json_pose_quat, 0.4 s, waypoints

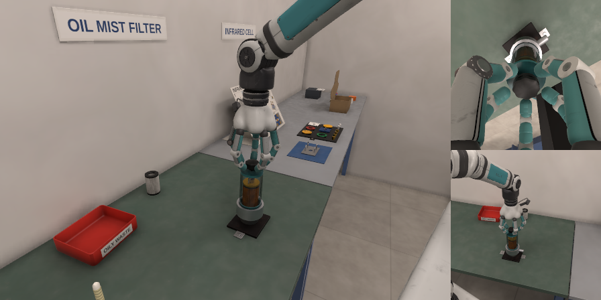R 537 40 193, 0 0 -100, -96 -28 0, 45, tips 0 -30 146, 30 -10 146, 18 25 146, -18 24 146, -29 -9 146. Base. Camera 152 486 483, 67 -62 -40, -67 -74 1
{"arm": {"position": [0.537, 0.040, 0.193], "rotation": [0.000, 0.801, -0.598, 0.000], "gripper": 0.045, "thumb": [0.000, -0.030, 0.146], "index": [0.030, -0.010, 0.146], "middle": [0.018, 0.025, 0.146], "ring": [-0.018, 0.024, 0.146], "little": [-0.029, -0.009, 0.146]}, "base": [0.000, 0.000, 0.000]}

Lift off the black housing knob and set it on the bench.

{"arm": {"position": [0.537, 0.040, 0.192], "rotation": [0.001, 0.807, -0.591, 0.000], "gripper": 0.037, "thumb": [0.000, -0.025, 0.146], "index": [0.023, -0.007, 0.146], "middle": [0.015, 0.022, 0.146], "ring": [-0.016, 0.021, 0.146], "little": [-0.025, -0.008, 0.146]}}
